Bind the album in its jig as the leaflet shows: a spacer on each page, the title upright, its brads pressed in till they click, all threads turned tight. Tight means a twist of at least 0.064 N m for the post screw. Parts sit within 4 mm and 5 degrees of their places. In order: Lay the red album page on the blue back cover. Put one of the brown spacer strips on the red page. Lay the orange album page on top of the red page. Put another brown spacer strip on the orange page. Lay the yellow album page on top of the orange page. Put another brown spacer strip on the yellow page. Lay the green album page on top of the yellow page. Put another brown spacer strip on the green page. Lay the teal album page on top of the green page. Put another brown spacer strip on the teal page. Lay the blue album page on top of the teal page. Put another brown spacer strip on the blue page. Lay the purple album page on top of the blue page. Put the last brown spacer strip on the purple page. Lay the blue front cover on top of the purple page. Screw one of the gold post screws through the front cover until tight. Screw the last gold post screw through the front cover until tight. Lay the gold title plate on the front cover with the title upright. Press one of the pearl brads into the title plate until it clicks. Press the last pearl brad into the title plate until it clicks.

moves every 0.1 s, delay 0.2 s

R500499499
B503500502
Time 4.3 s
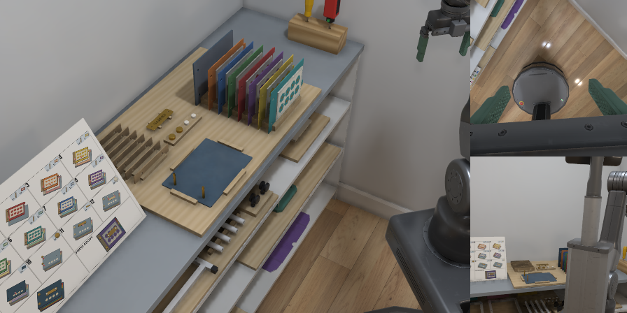C544 R636722576500600500598500521110e627621494

B511502506
B522504511
B534506516
B543507522
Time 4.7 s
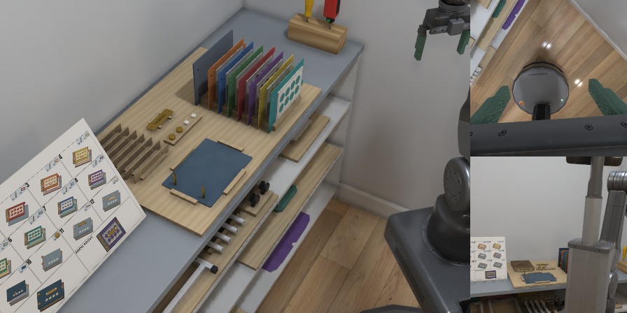C544 R632721580500600500597500523110e624621499

B551508526
B557510529
B562511532
B565512534
